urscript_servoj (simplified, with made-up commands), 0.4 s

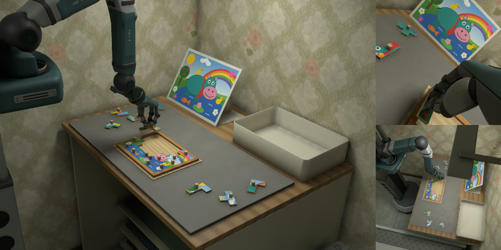R joints -14 62 120 -39 3, 499 124 74, -1 3 -100, 98 19 -1, 4, tips 15 36 124, 21 55 126, 4 56 125. Torso joints 808. Camera -152 -1271 850, 46 77 -45, 86 -50 2
servoj([-0.2389, 1.0809, 2.0934, -0.6726, 0.0588])
rq_move(245)
set_thumb([0.015, 0.036, 0.124])
set_index([0.021, 0.055, 0.126])
set_middle([0.004, 0.056, 0.125])
set_torso([0.808])

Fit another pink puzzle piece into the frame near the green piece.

servoj([-0.1984, 1.1351, 2.0577, -0.6885, 0.0653])
rq_move(255)
set_thumb([0.016, 0.041, 0.123])
set_index([0.021, 0.052, 0.125])
set_middle([0.004, 0.054, 0.125])
